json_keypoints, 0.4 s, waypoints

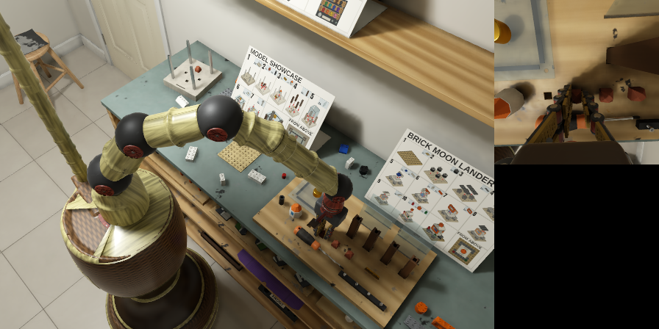R 523 -443 45, 0 0 -100, 15 -99 0, 17. Base. Camera -52 -788 1298, 35 47 -81, 79 -61 -1
{"arm": {"points": [523.7, -443.5, 164.8, 520.5, -424.6, 44.9, 526.0, -461.3, 44.7]}, "base": [0.0, 0.0, 0.000]}

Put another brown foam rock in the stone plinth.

{"arm": {"points": [523.2, -441.0, 164.7, 520.3, -424.1, 44.8, 525.2, -456.9, 44.6]}}
